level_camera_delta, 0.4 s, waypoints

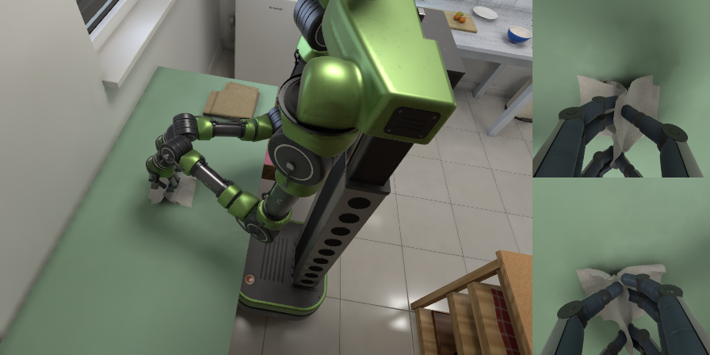R -256 974 710, 1 100 0, 99 -1 -14, 0, tips 0 -7 142, 12 8 144, -12 9 144. L -268 974 620, 1 100 0, -99 1 14, 0, tips 0 8 141, 12 -9 144, -12 -8 144. Base. Camera 1190, 8 82 57, 100 -9 0

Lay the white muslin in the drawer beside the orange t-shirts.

R534387499500500502500t500513493i500489495m500490496 L533387498500500501500t500490495i500511495m500509496 B500500500
